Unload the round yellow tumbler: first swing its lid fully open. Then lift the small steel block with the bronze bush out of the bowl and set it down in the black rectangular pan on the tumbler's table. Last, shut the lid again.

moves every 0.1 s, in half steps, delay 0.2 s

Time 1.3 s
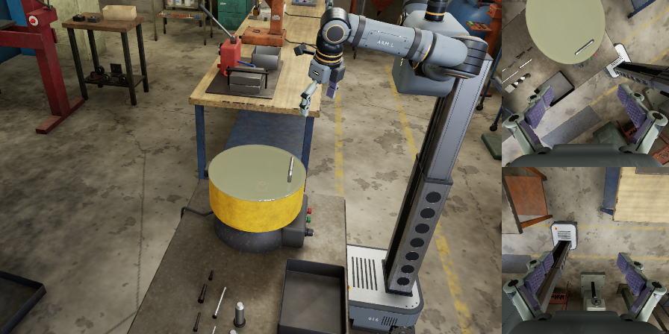C534 R586607711500600500516500599106e667540710 L549621503496597525576486563106e631581491

L478620527517566522500e474642495
L479612540515562522500e473624505
L480600548515558522500
L481588554513552522500
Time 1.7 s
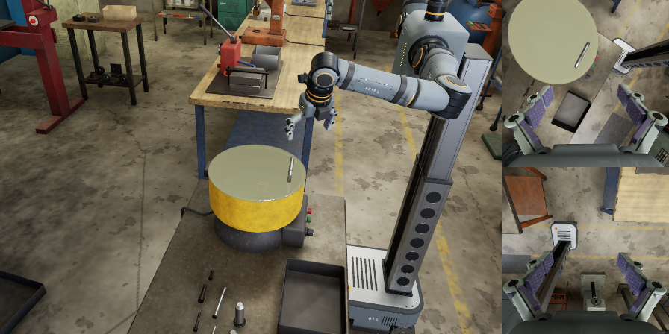C534 R586607711500600500516500599106e667540710 L544641506496593538596493527106e626605489

L483572552512546520500
L487558549510536517500
L491542539506526513500
L494526527505516509500
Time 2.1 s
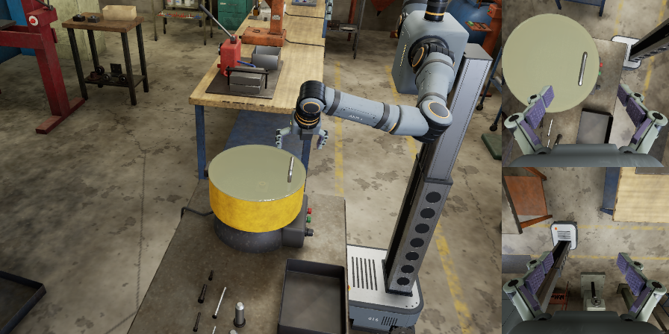C534 R586607711500600500516500599106e667540709 L541655514498589546600503498106e622621493

hold
hold
hold
hold
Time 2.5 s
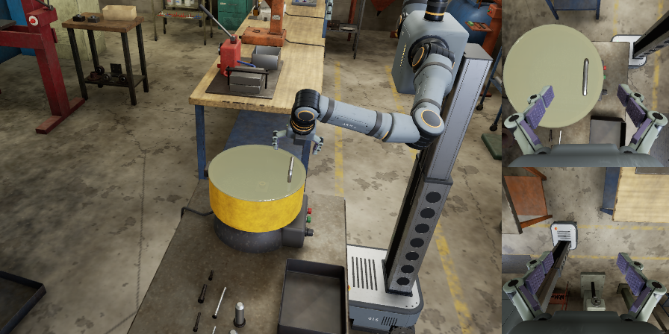C534 R586607711500600500516500599106e667540709 L539659518498588548599507491106e621625495

hold
L506498503
L508496503
hold
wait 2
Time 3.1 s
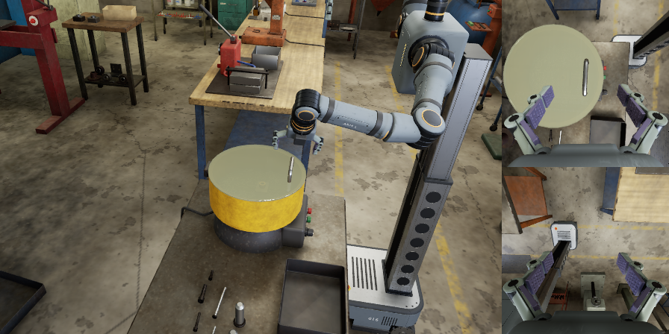C534 R586607711500600500516500599106e667540709 L540659518498588548599507492106e621625494

hold
L501528508504508503460
L498558514507512505460
L497580526507512505460
L498580532505508505460
